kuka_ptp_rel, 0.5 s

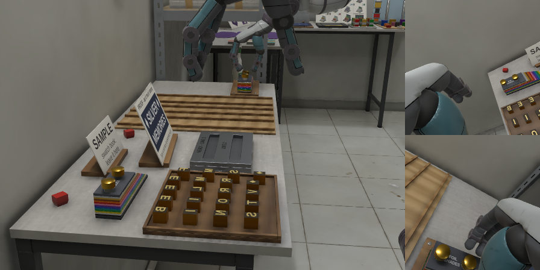R joints 67 89 -54 115 57 -48 47, 631 -525 96, 1 1 -100, 99 -14 1, 33, tips 21 31 153, 34 84 154, 9 85 154. L joints 60 95 -24 127 72 -70 50, 580 468 291, 0 0 -100, -98 -20 0, 119, tips 22 14 152, 30 -130 154, 6 -130 154. Torso joints 444. Base. Camera 545 1114 415, 14 -93 -34, -99 -15 0

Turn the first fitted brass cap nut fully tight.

R: PTP_REL {A1 0.19, A2 0.33, A3 1.38, A4 -2.50, A5 16.88, A6 5.45, A7 -28.14}
R: GRIP(32.6)
L: PTP_REL {A1 -0.01, A2 -0.08, A3 0.04, A4 -0.03, A5 -0.03, A6 -0.08, A7 -0.02}
